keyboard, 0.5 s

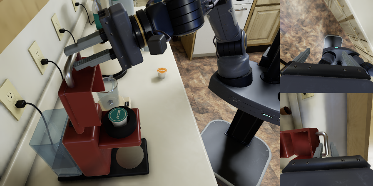R -137 189 303, -94 22 -25, -23 -97 -1, 24. L 516 249 298, 0 100 0, -74 0 67, 110. Camera 612, -5 70 72, 100 7 0

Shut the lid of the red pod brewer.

R> a16 f4 s4 x13
